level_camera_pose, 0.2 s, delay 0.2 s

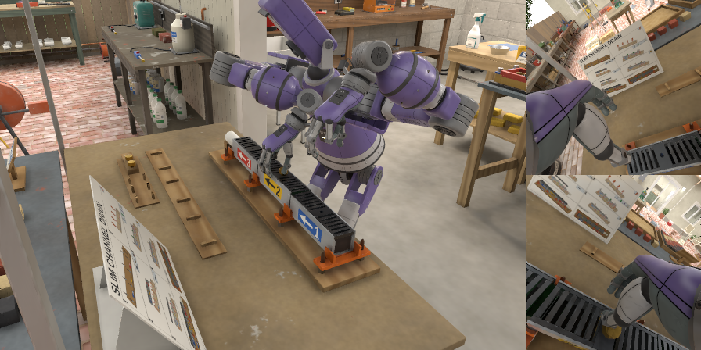R 40 586 1118, -1 100 -1, -93 -1 -37, 30, tips 16 26 124, 23 71 125, 6 71 125, -10 41 66. L 147 412 910, 0 100 0, 81 0 59, 71, tips 15 -4 125, 24 -90 125, 6 -90 126, -10 -40 66. Base. Camera 728, 0 47 88, 100 0 0
R510646529499600499407499463030t500500500i500500500m500500500r500500500 L537603477500600500581500559071t500500500i500500500m500500500r500500500 B500500500

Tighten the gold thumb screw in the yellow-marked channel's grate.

R509646529499600500408499461056t480475497 L537603478500600500581500559072t500501500
